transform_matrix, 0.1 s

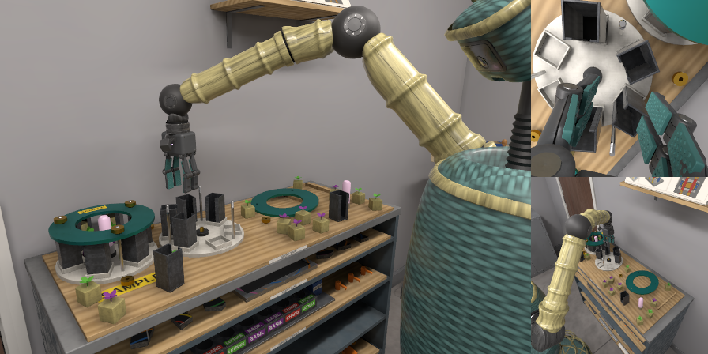R 827 16 1053, 0 -1 -100, 100 7 0, 55. Base. Camera 46 690 1362, 56 -78 -28, -81 -59 0
matrix: -0.065 0.998 0.003 0.827 0.998 0.065 -0.007 0.016 -0.007 0.003 -1.000 1.053; gripper: 0.055
base: 0.000 0.000 0.000

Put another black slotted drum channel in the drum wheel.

matrix: -0.321 0.947 -0.005 0.798 0.947 0.321 -0.003 0.050 -0.001 -0.005 -1.000 1.055
